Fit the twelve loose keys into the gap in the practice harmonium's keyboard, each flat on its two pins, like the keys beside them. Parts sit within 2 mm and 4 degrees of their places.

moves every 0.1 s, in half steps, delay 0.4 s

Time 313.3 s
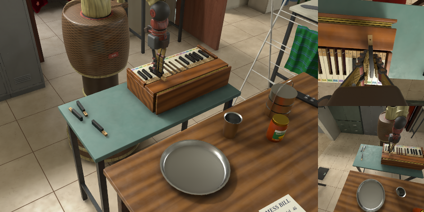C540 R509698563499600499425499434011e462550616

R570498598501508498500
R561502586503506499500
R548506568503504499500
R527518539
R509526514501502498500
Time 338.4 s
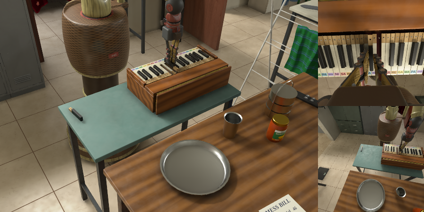C540 R523703591500600500418500442011e471550630

R497508501
R497508501
R497508501
R497506501
R497506501
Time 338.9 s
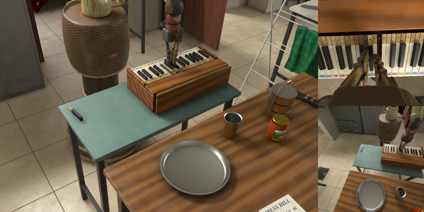C540 R523705591500600500418500442011e473551629

R497506501
R497506501
R497504501
R497496501
hold
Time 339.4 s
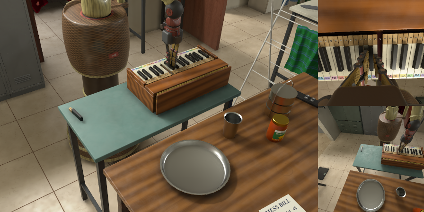C540 R523708591500600500418500442011e474553628

hold
hold
hold
hold
R497496501500500500510
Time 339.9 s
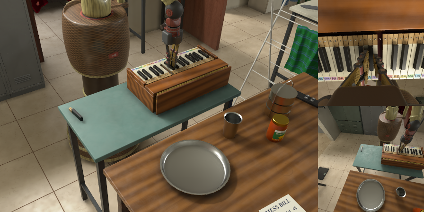C540 R523709591500600500418500442011e474553628

R498496499500500500505
hold
R497498501
hold
hold
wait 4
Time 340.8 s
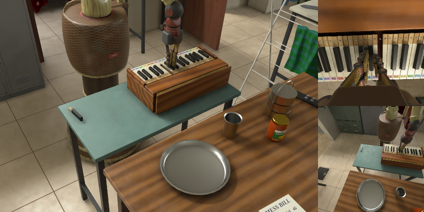C540 R523709591500600500418500442011e474553628

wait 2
R496480500500502500503
R491466495500506500500
R471464482501522498500
R443474468501542498500
R417484452500562500500
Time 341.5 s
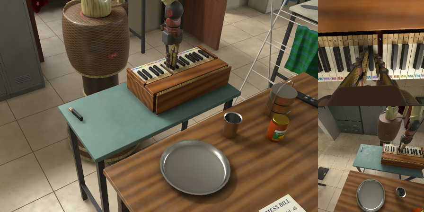C540 R523709591500600500418500443016e474553628

R402492442500574500500
R395498438500580500500
R394498435499582502500
R393498437501582503500
R395498438499582502500
